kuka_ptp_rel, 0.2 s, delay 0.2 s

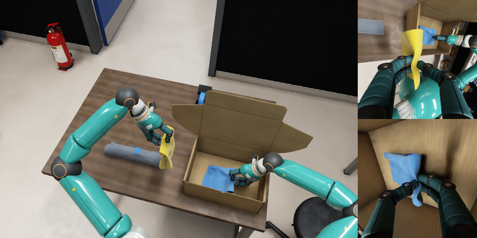R joints 132 69 -97 111 -60 53 -30, 486 -54 49, -1 46 -89, -1 -89 -46, 0, tips 0 -5 142, 12 8 145, -12 9 146. L joints 147 92 -78 95 -42 98 -38, 442 229 308, 2 -49 -87, 5 -87 49, 0, tips 0 6 142, 12 -11 146, -12 -11 146. Torso joints 350. Base. Camera -82 41 1184, 58 15 -80, 27 -96 1

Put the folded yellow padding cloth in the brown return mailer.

R: PTP_REL {A1 0.07, A2 0.12, A3 0.05, A4 0.06, A5 0.03, A6 0.08, A7 -0.02}
L: PTP_REL {A1 0.12, A2 -0.10, A3 0.06, A4 -0.12, A5 0.00, A6 0.11, A7 0.08}
